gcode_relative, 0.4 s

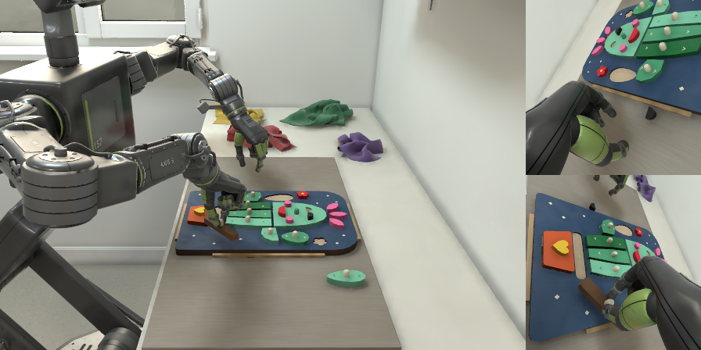R 372 -59 886, 0 -2 -100, 40 92 -2, 0, tips 15 37 124, 16 59 125, 7 44 65, -10 41 57, -21 40 52. L 366 266 873, 0 0 -100, -90 44 0, 24, tips 15 -20 124, 15 -74 125, 7 -44 74, -10 -41 65, -21 -39 60. Base. Camera 646 -957 1433, -18 89 -43, 98 20 1

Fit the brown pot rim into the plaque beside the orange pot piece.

T1 G91 G1 X-25.4 Y66.7 Z0.0 A0.4 B-0.2 C-24.8 S0.0
T1 M100 (middle) 0.1 1.1 -0.9
T1 M100 (ring) -0.9 0.7 -0.4
T1 M100 (little) -0.3 0.8 -1.0
T2 G91 G1 X-85.4 Y35.8 Z-1.5 A-0.3 B-0.4 C-25.3 S24.0
T2 M100 (ring) 0.0 1.2 0.9
